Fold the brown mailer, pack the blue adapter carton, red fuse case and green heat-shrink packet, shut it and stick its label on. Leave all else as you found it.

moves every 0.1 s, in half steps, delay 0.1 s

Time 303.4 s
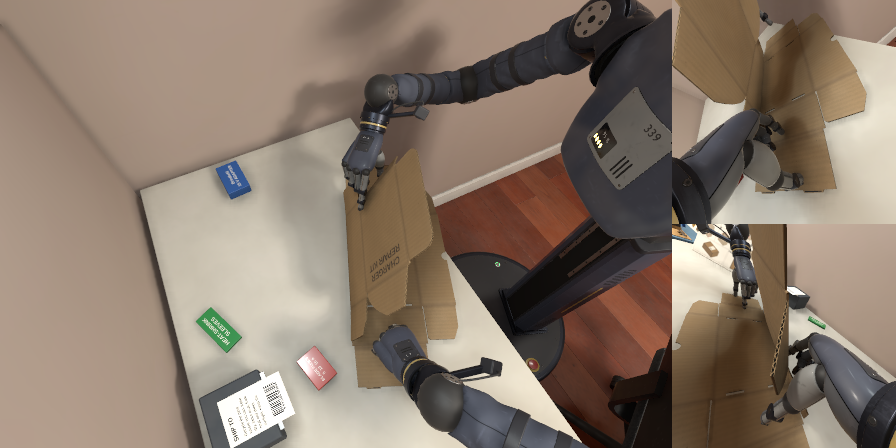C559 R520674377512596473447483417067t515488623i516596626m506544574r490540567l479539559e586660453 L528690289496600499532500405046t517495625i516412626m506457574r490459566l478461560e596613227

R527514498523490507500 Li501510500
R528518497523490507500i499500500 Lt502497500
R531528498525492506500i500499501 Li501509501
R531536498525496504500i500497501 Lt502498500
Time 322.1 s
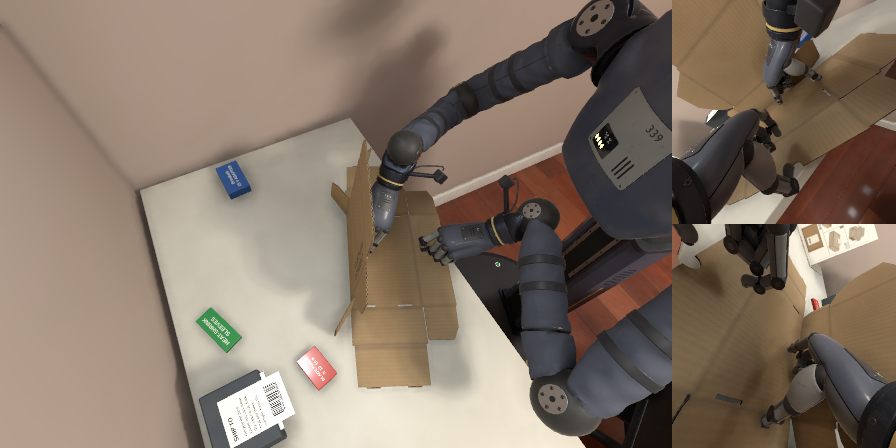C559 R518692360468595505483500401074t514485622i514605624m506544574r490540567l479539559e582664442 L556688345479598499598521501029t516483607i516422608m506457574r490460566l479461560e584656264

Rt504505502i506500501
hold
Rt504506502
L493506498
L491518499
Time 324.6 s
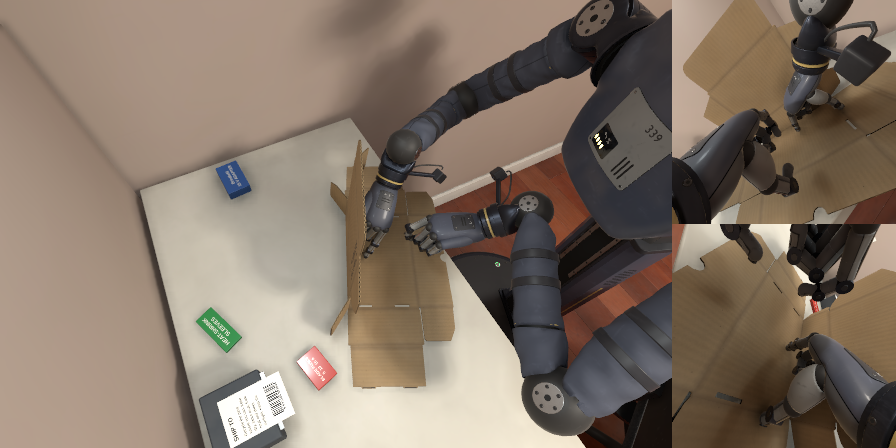C559 R518691360468595505484499401074t516486622i518606624m506544574r490540567l479539559e582664442 L546676344464593500593536501029t516483607i516422608m506457574r490460566l479461560e579651264

Rt507505501 L551544477501500489500
Rt506505501i502486504 L546558468501500489500
L529560465499500490500e534502461
Ri502486504 L508556468499500492500e524492465
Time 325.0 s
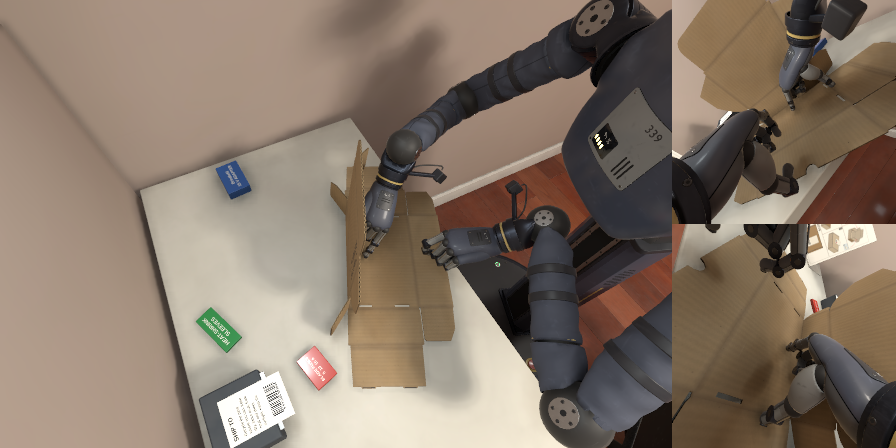C559 R518691360468595505484500401073t516487622i517605624m506544574r490540567l479539559e582664442 L557687338471596500596529501029t516483607i516422608m506457574r490460566l479461560e587654258

Rt506505500i502486503 L487542473500500494500
Rt505505500 L465522482
Ri501487503 L453492490501500502500
Rt502505501 L454462496499500511500
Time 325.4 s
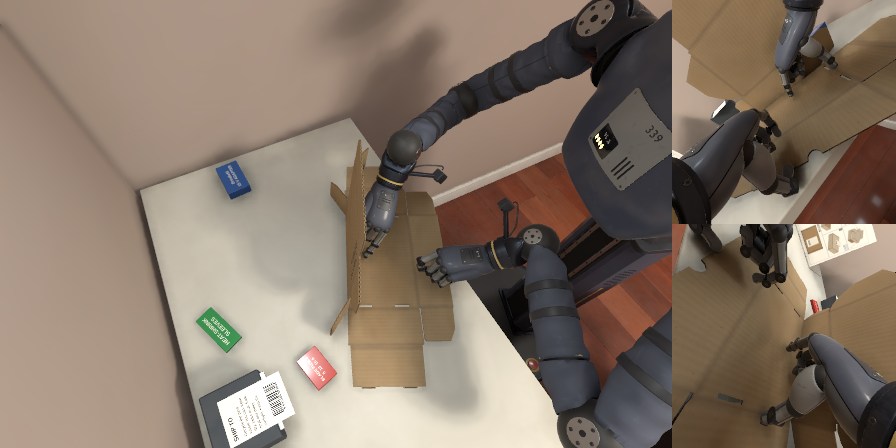C559 R518691360468595505484499401072t516487621i516605624m506544574r490540567l479539559e582664442 L551691334472596500596528501029t516483607i516422608m506457574r490460566l479461560e588651253

Rt502505502 L455444498499500517500e477478499
Ri502486504 L449444500501500515500
Rt506505502 L437458500
Rt504506501 L426478499
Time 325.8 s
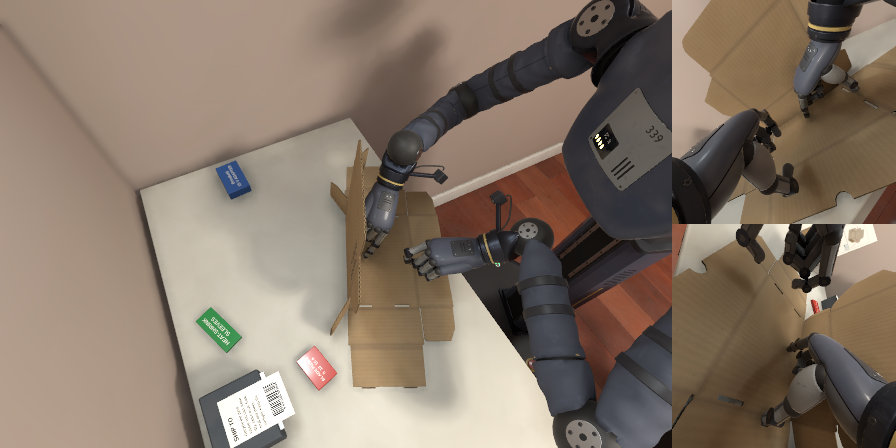C559 R519691360468595505483500401072t515487622i515604624m506544574r490540567l479539559e582664442 L542680333463593500593537501029t516483607i516422608m506457574r490460566l479461560e585647252

L422496499500500494500e475474502
L422514500500500487500e475478506
L437528500500500487500e484490509
L466538501e498504507
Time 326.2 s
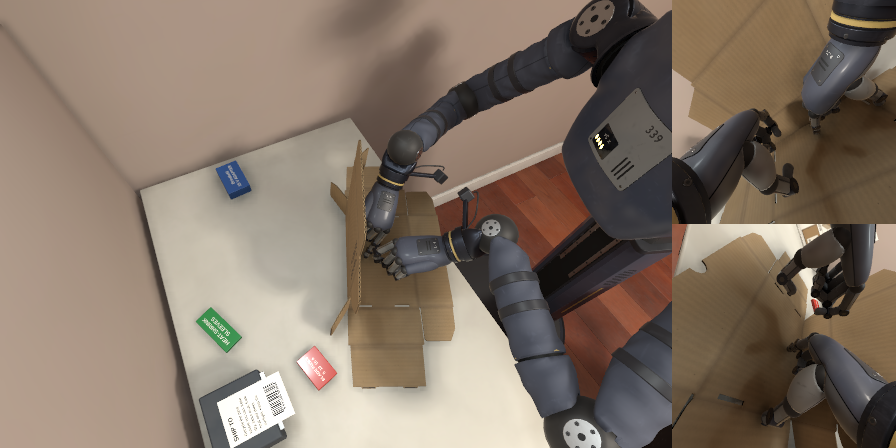C559 R519691360468595506483500401072t515488622i515605624m506544574r490540567l479539559e582664442 L525681333470595499595530501029t516483607i516422608m506457574r490460566l479461560e579642254

L489540499e507512502
L497536499e509512501
L497526499
L496514501
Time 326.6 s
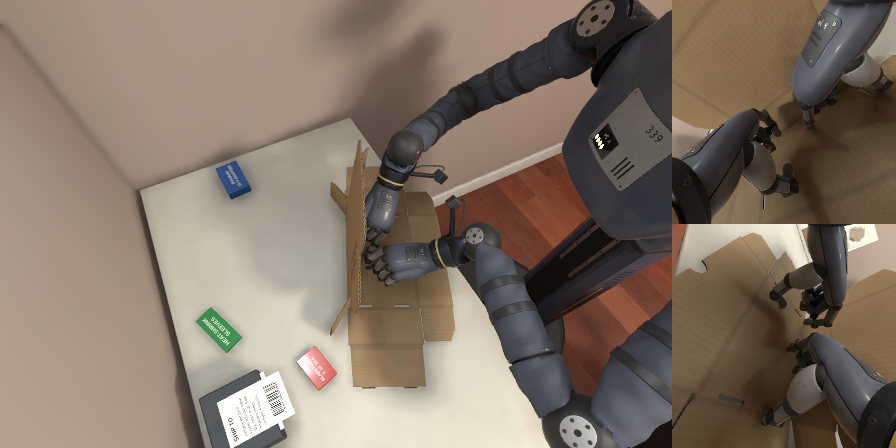C559 R519691360468595505483500401072t515488622i515605624m506544574r490540567l479539559e582664442 L525688333470595499595530501029t516483607i516422608m506457574r490460566l479461560e580644254

hold
hold
hold
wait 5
L496492499
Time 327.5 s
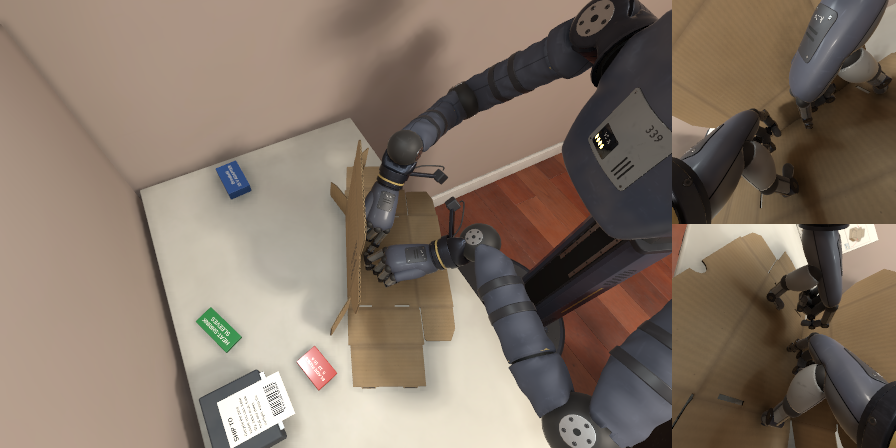C559 R519691360468595505483500401072t515488622i515605624m506544574r490540567l479539559e582664442 L525689333470595500595530501029t516483607i516422608m506457574r490460566l479461560e580644254

L496470499
L508456499
L536458501501500497500
L559470501e504498492
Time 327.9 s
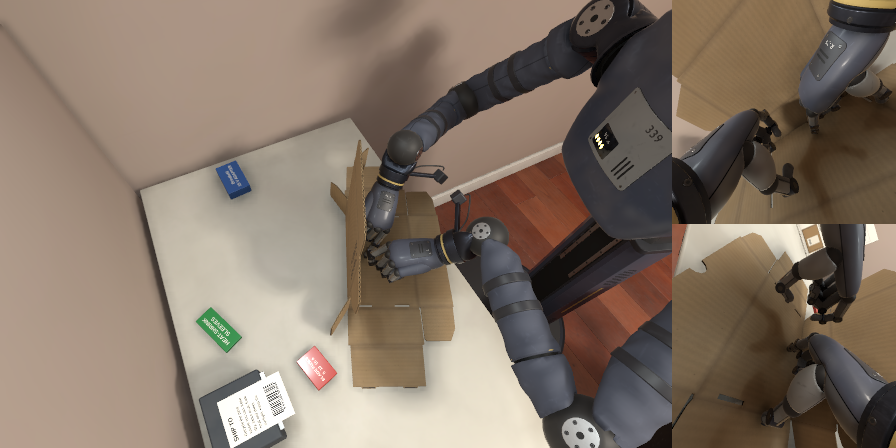C559 R519691360468595505483500401072t515488622i515605624m506544574r490540567l479539559e582664442 L527681333470595500595530501029t516483607i516422608m506457574r490460566l479461560e579643254

L570486502499500496500e507506496
L557498500e508510499
L527502499
hold
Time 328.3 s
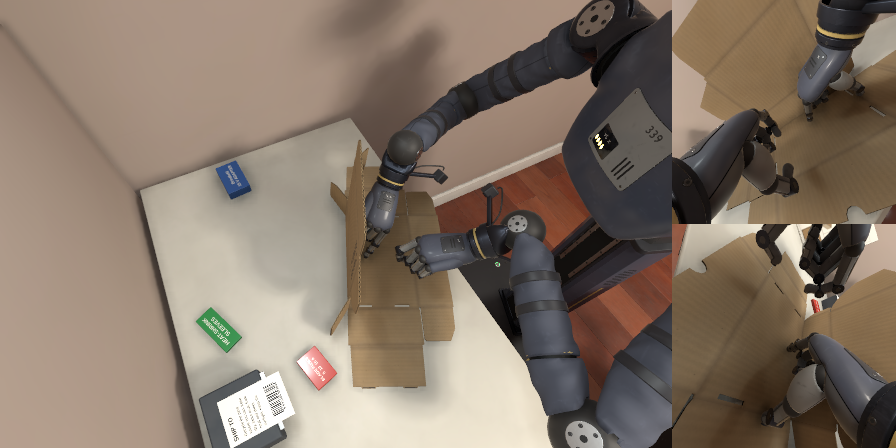C559 R519691360468595506483500401072t515488622i515605624m506544574r490540567l479539559e582664442 L541678333472596500596528501029t516483607i516422608m506457574r490460566l479461560e581644253

hold
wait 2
L494504502
L495504504
hold
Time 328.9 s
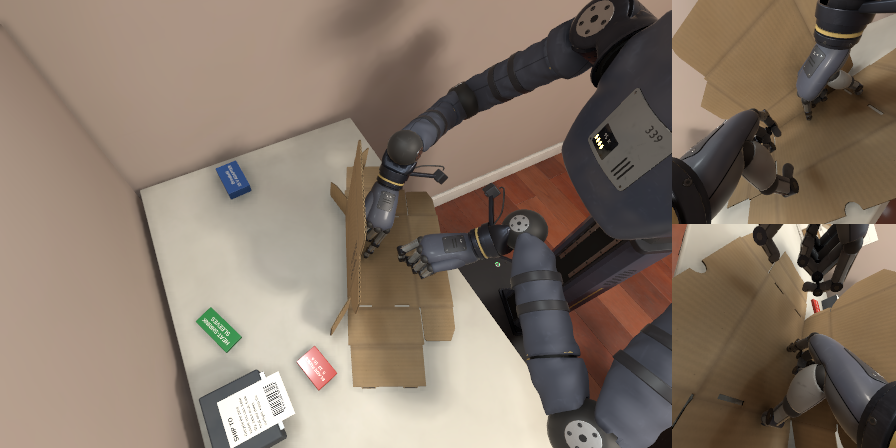C559 R519691360468595506483500401072t515488622i515605624m506544574r490540567l479539559e582664442 L541678334472596499596528501029t516483607i516422608m506457574r490460566l479461560e581644253

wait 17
Ri503486503
hold
hold
Ri503486504
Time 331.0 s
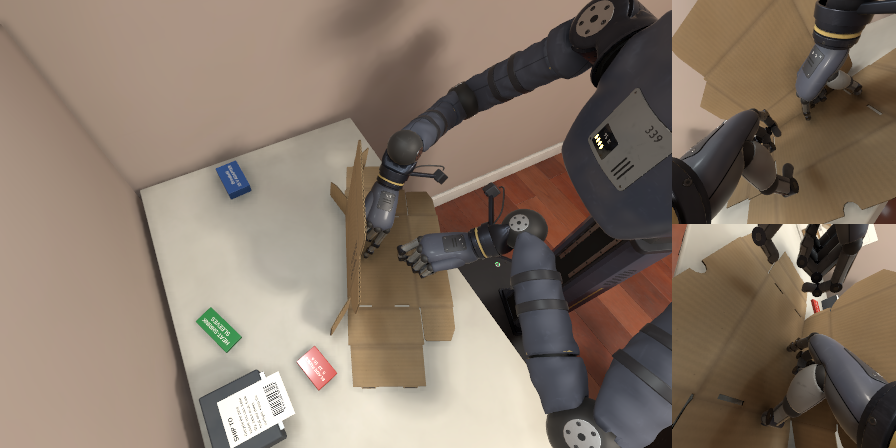C559 R519691360468595505483500401072t515488622i515605624m506544574r490540567l479539559e582664442 L541678334472596499596528501029t516483607i516422608m506457574r490460566l479461560e581644253

hold
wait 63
Le509510501
Le524528503
Le536542507
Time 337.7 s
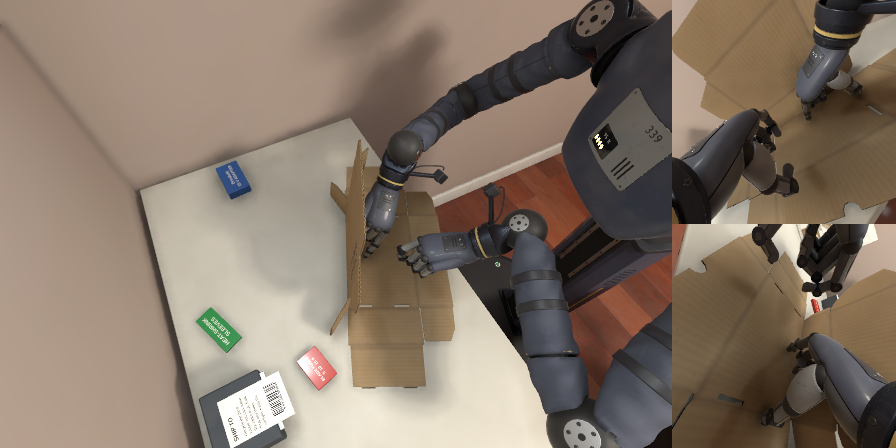C559 R518691360468595505483500401072t515488622i515605624m506544574r490540567l479539559e582664442 L541678334472596499596528501029t516483607i516422608m506457574r490460566l479461560e584647253

Le539546510
Le540544512
Le535538511
hold
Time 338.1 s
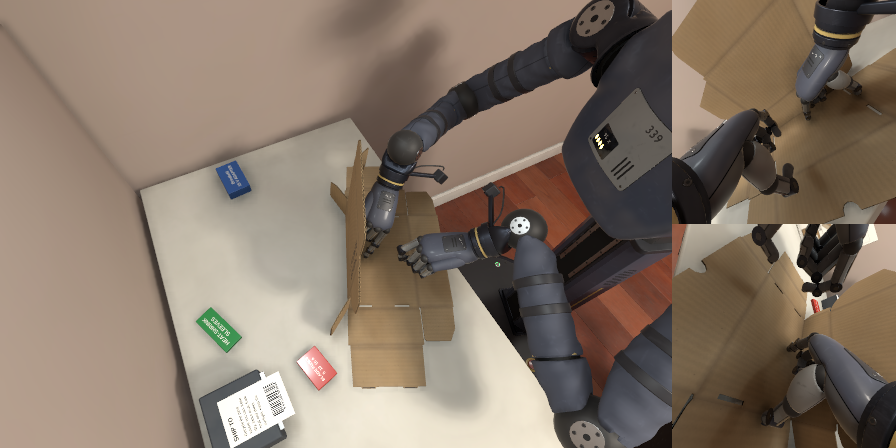C559 R518691360468595505483500401072t515488622i515605624m506544574r490540567l479539559e582664442 L541678334472596500596528501029t516483607i516422608m506457574r490460566l479461560e590654255

hold
hold
R503502509503506495500t501517504i501483503 L487502492497514497500t500505504i499495505
R512478511500512494500t501519500i500481499 L477502482492530494500t500509512i499488516
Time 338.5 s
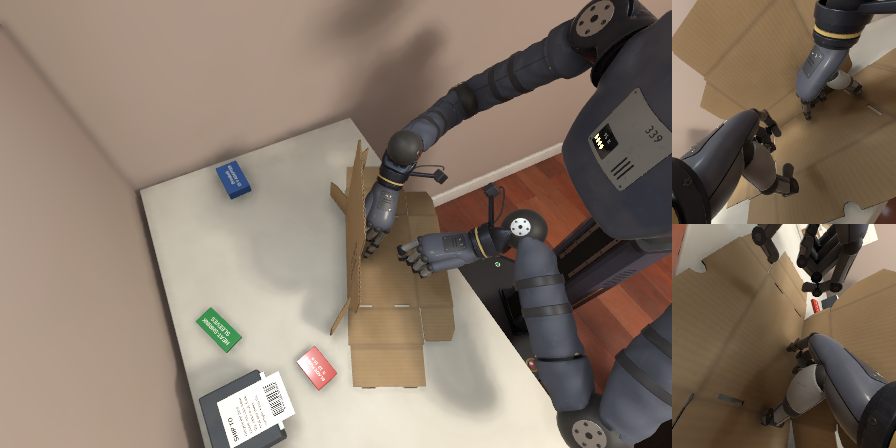C559 R519691360469595506483500401070t515489622i515605624m506544574r490540567l479539559e582664442 L541679334472596500596528499029t516483607i516422608m506457574r490460566l479461560e592655254

R520470508496516495500t500517493i500486496 L476500478490536495500t500517516i499481516
R529472505491520497500t499510488i499492486 L482496478490536495500t501523511i500479507
R537482504488522496500t500509485i500491484 L484496478492536494500t500517504
R538490506487524494500t500504491i500497492 L480498479492534494500t499510500
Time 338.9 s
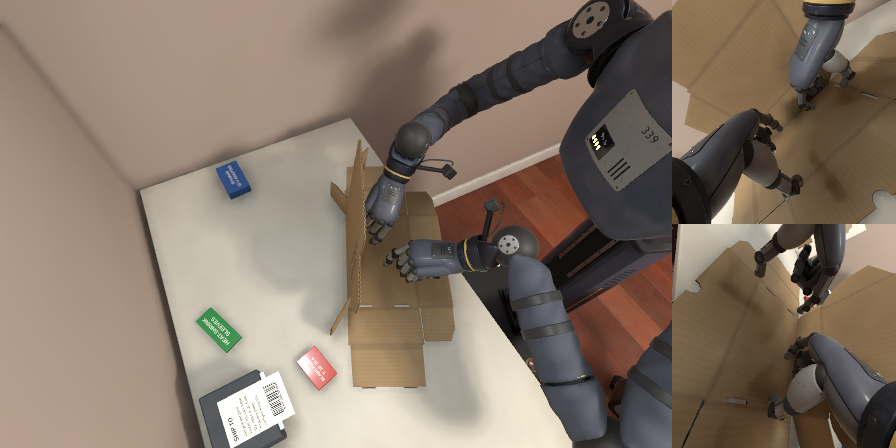C559 R524686362473596505470496405037t516511615i515582616m506544574r490540567l479539559e587666444 L536678329476597499593522472064t516506624i515398624m506457574r490460566l479461560e593645243

R536494507487524494500t500504494i501498495 L479500480490534495500t499504499i500498500
R536496507487524494500t500508498i501494499m500500499r500500498l500500499 L479500480490536495500
R538496506487524494500t500501499i500498498m500500501r500500499l499500500 L480502485491536497500
R540496506488524496500t500505499i500496498m500500499r500500499l500500499 L482504491491536499500
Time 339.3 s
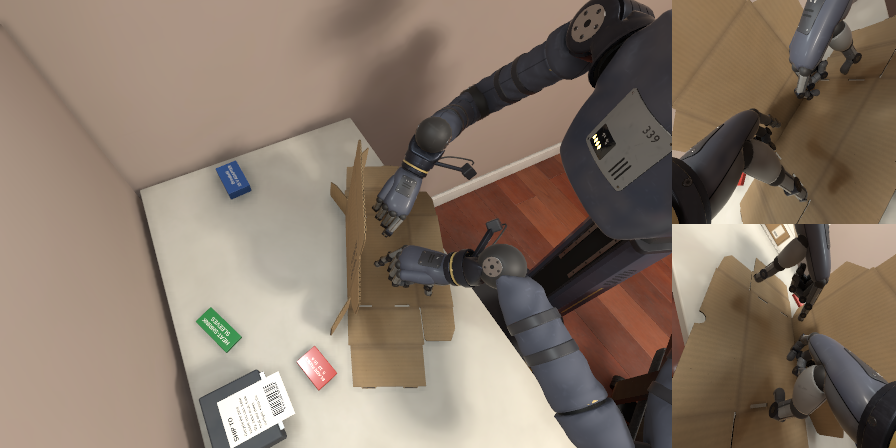C559 R532684363478598499453489413026t516519607i516575609m506544573r490540566l479539559e596670445 L532678325479598497583516446072t515512623i515394624m506457574r490460566l479461560e592636237

R540496506488524496500t500497500i500502499m500500501r500500501l500500501 L480510498489536499500
R541500503486524496500i500502500 L478514503490534501500
R544508500483524499500 L479516507491534503500e478476503
R547514497482524504500 L479514507489536504500e476474504
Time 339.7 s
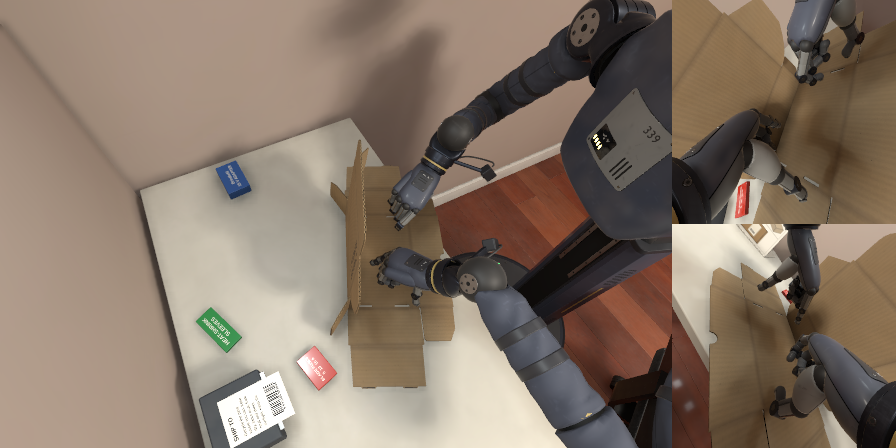C559 R541684364480598493437481424028t516517607i516577608m506544574r490540566l479539560e610674445 L527681324478597495566511425072t515512623i515394624m506457574r490460566l479461560e588630237

R551520494482524508500 L481514506489536504500
R554524493478524511500 L481514506491534503500
R556526492479526513500 L479514507491534503500
R552526491481524513500 L479514507489534504500
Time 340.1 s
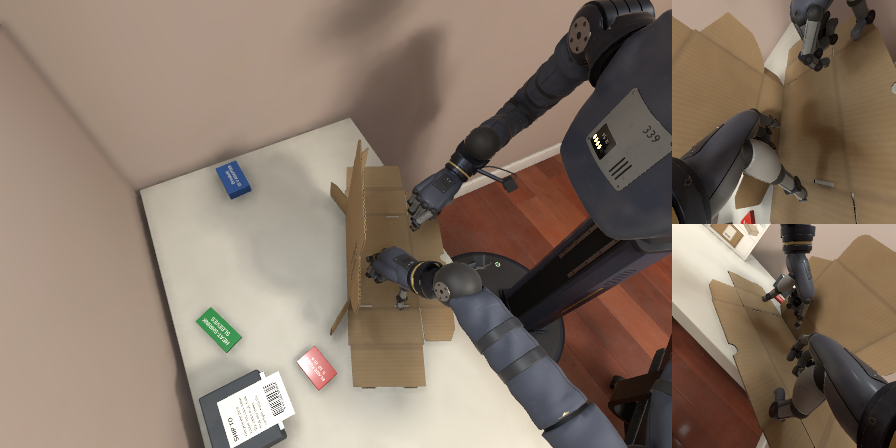C559 R552688362472594482426466441029t516516607i516577608m506544574r490540566l479539560e637675442 L522684326474596493543505410072t515512623i515394624m506457574r490460566l479461560e583626239

R534516493488514508500 L481518506491532503500
L483520506492528501500
R498502501 L485528505494520500500
L488532502496512501500
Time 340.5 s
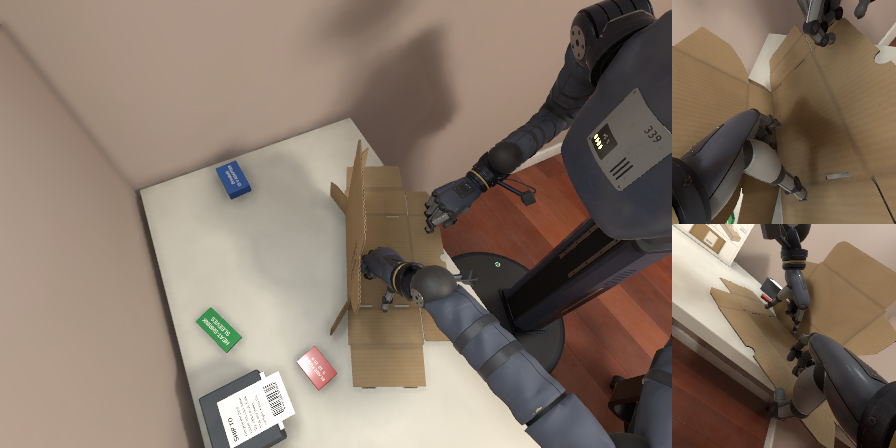C559 R558691361465591478423459451029t516516607i516577608m506544574r490540566l479539560e648673440 L518687327471595493522499402072t515512623i515394624m506457574r490460566l479461560e578624243

L494536500498506501500
L497534499
L499532498
Li503501501
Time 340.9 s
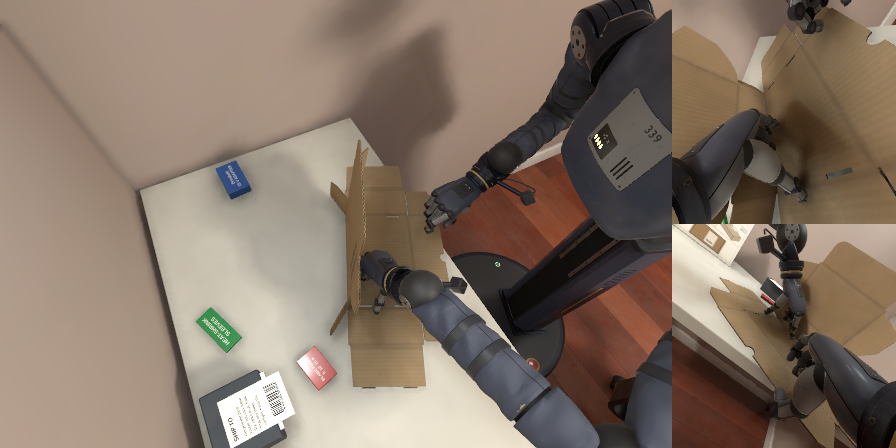C559 R558690361465591478423459451029t516516607i516577608m506544574r490540566l479539560e648673440 L517692328469595494517500402073t514513622i513393623m506457574r490460566l479461560e578626244

hold
L497530497495500497500t503497501i505501501
hold
Lt503496501i505501501
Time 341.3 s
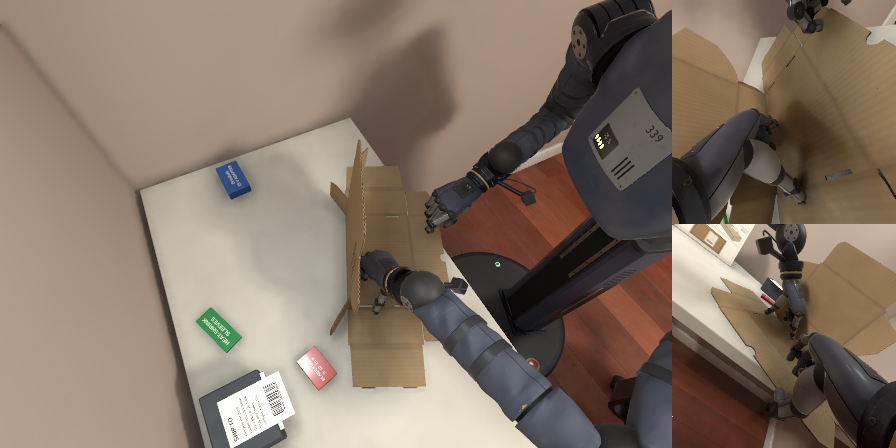C559 R558691361465591478423459451029t516516607i516577608m506544574r490540566l479539560e648673440 L517692328468595495517501401074t514514622i513394623m506457574r490460566l479461560e578626244

Lt504496502i506501501
hold
R494502500 L498530494t504496501i507501501
R490502501 Lt503497500
Lt503498500
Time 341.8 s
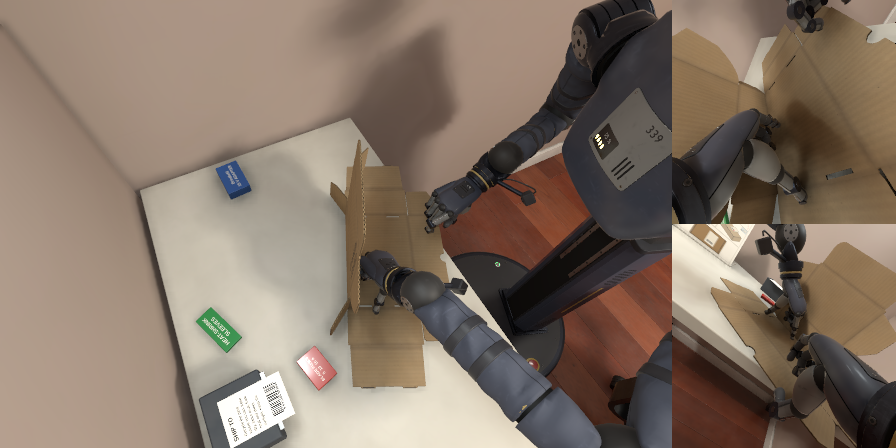C559 R558691361465591478423459451029t516516607i516577608m506544574r490540566l479539560e647674440 L517691328468594495517501401073t515513621i514393623m506457574r490460566l479461560e578626244

Lt503502500i506502502
Lt502503500
Lt502503499
Li506502501
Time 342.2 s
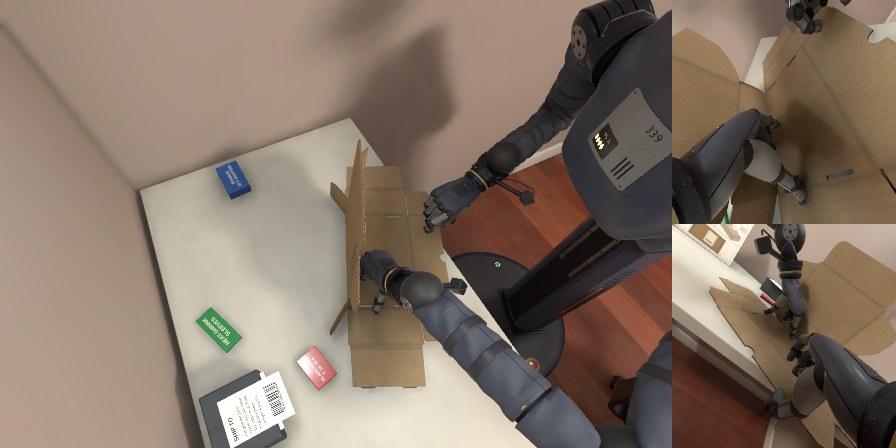C559 R558691361465591478423459451029t516516607i516577608m506544574r490540566l479539560e647674440 L516691328468595495517501402074t515515621i515395624m506457574r490460566l479461560e578626244

Re475498525
Re447492549
Re435488557 Li507500501
Re432484554
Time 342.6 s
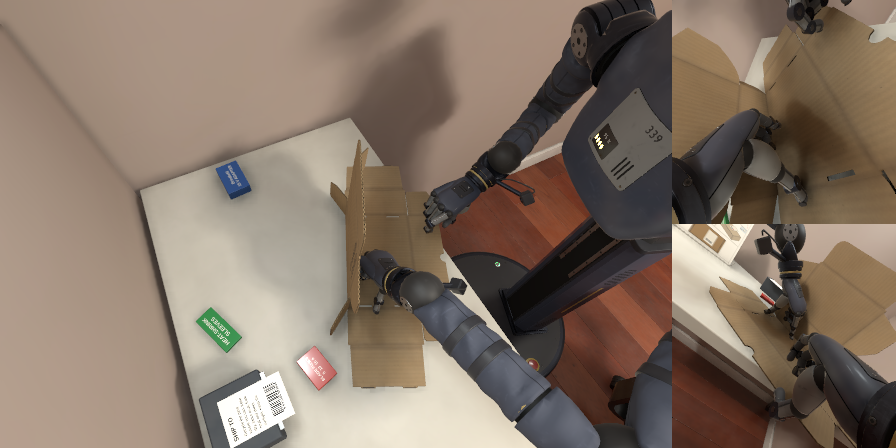C559 R558691361465591478423459451029t516516607i516577608m506544574r490540566l479539560e638672448 L516691328467594496517502402075t515516620i515396624m506457574r490460566l479461560e578626244

Re430482549
Re428480545 Lt501501500
Re439482533 Lt501501500i506501501
hold
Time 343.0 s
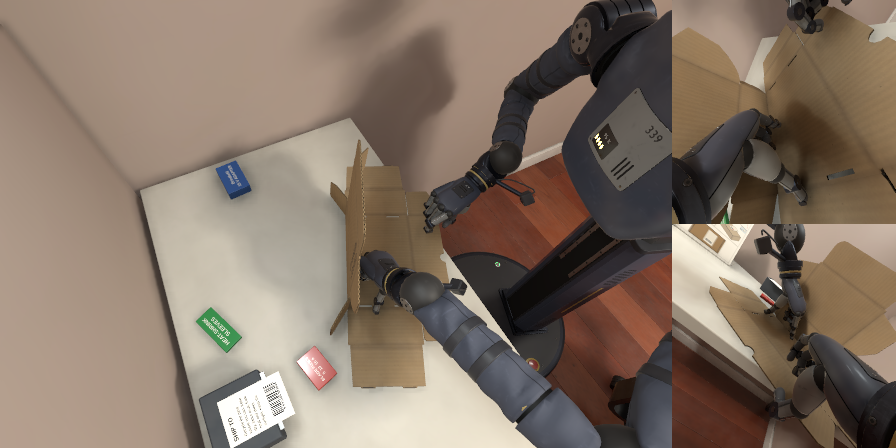C559 R558691361465591478423459451029t516516607i516577608m506544574r490540566l479539560e624668458 L516691328468595496518502402075t515515621i515394624m506457574r490460566l479461560e578626244

hold
R496504499
R496524499496500506500 Li506501501
R494540500493502511500
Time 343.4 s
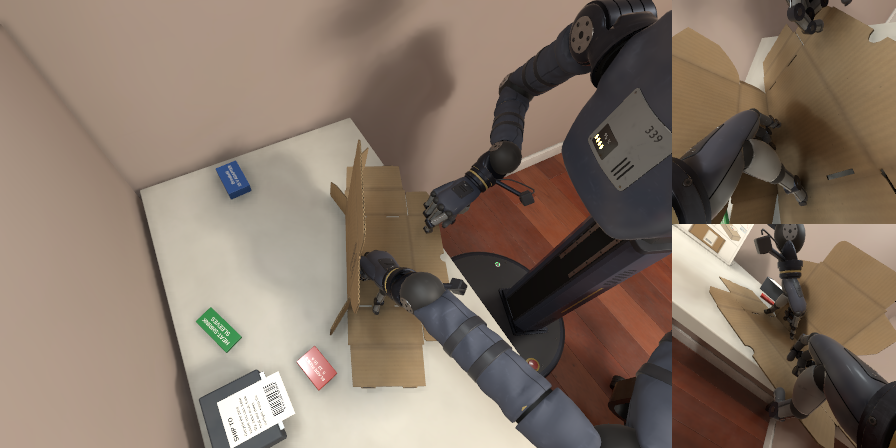C559 R557692361463590477424457451029t516516607i516577608m506544574r490540566l479539560e625668458 L516691328468595496518502402075t515515621i515394624m506457574r490460566l479461560e578626244

R487532500494500508500
R475512502
R469502502
R468498500
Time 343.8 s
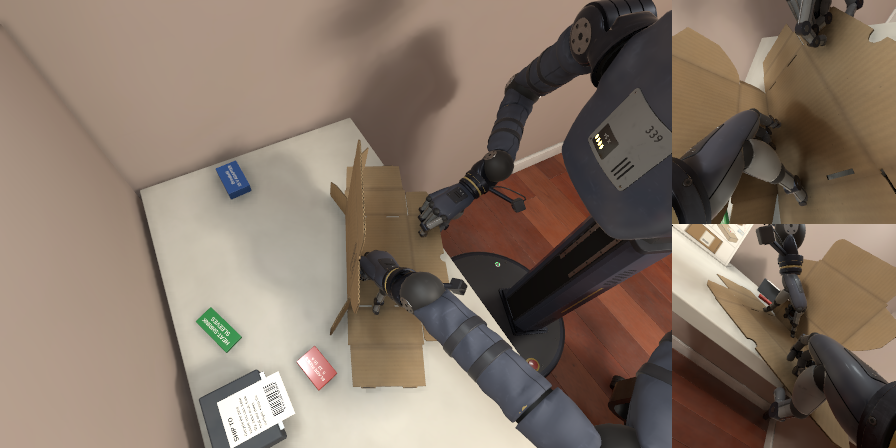C559 R554696361460588475426452453029t516516607i516577608m506544574r490540566l479539560e626668458 L516691328468595496518502402075t515515621i515394624m506457574r490460566l479461560e578626244

R477484499504502492500
R483468499508502487500e447498499
R479458501510510484500e444506483 Lt501501500
R472456503510520484500
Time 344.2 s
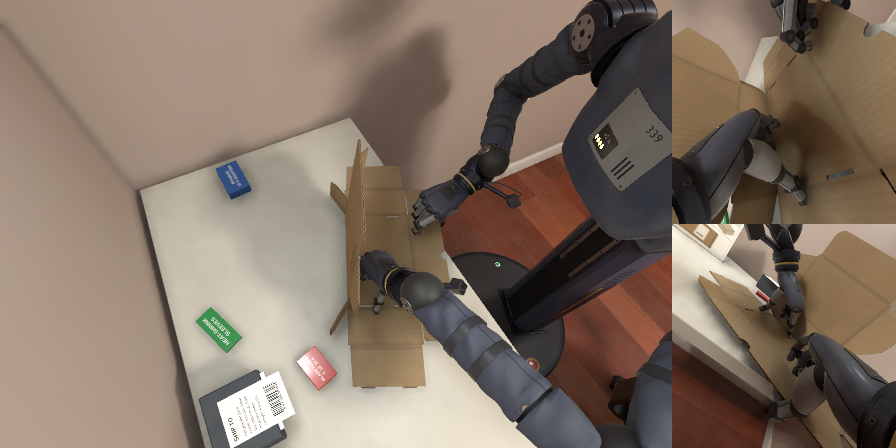C559 R551692361465591479422459452030t517515607i516577608m506544574r490540566l479539560e620668457 L516691328467594496518502402075t515515621i515394624m506457574r490460566l479461560e578626244

R467452502506526492500t499502499
R460452505500528500500t498503499
R449456506497530503500t498503498
R441464507499532503500t498504498
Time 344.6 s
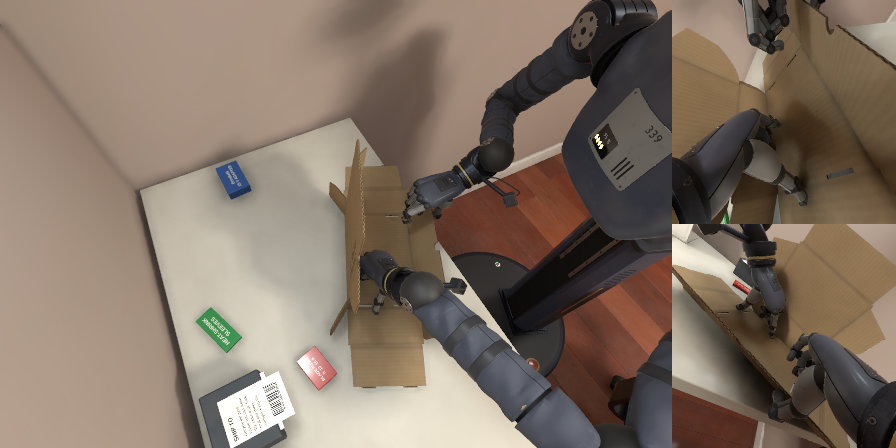C559 R543682363465593488412463471031t516515608i516577608m506544574r490540566l479539560e613674445 L516691328468594495518501402075t515515621i515394623m506457574r490460566l479461560e578626244

R432476506501522497500 Lt500501499
R427490503502510493500e442498471 Li507503501
R425508502503504491500t499503498e441490482 Li507503502
R429524502504502488500 Lt501500500i507504502
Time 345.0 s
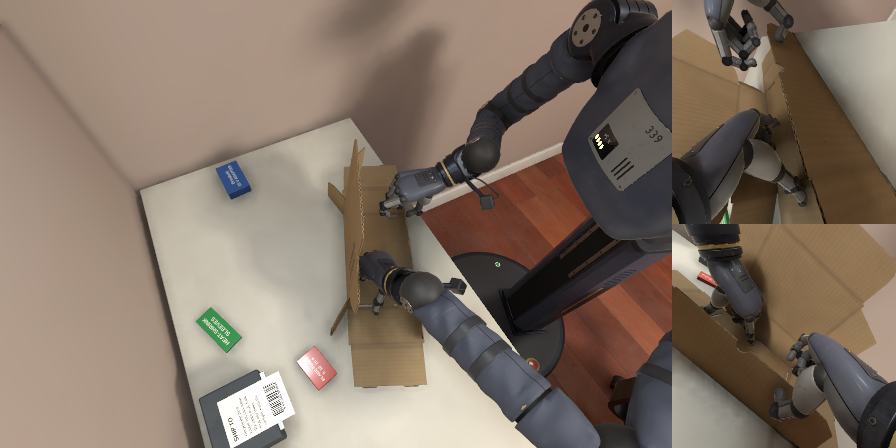C559 R531679363467594492408466480029t516517607i516577608m506544574r490540566l479539560e605675438 L516692328467594495518501402076t514516620i515392623m506457574r490460566l479461560e578626244

R454534502t499502498 Li507505503
R480540502t499501499
R492542503
R492544503501500497500t500497501 Li507505502
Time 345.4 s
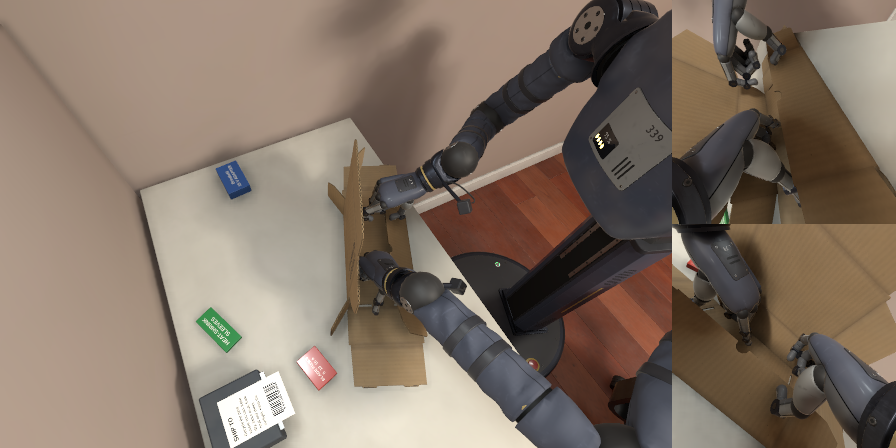C559 R524684364470595493407469480023t515522604i516577608m506544574r490540566l479539560e601674437 L516692328467594495518501402076t514516620i515393623m506457574r490460566l479461560e578626244

R492542503
Rt501492503 Li508506503
Rt502490503
Rt502488503 Lt502499500
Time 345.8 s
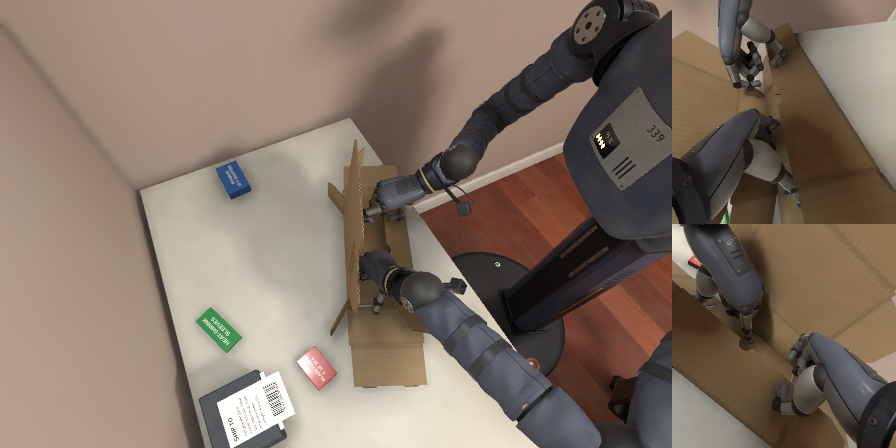C559 R525685363470595493407470479021t514524604i516577608m506544574r490540566l479539560e601674437 L516692328467594495518502402076t514516620i515393623m506457574r490460566l479461560e578626244

Rt503486503
Rt503485503
Rt503485503 Lt503500501i508507503
Rt504484502
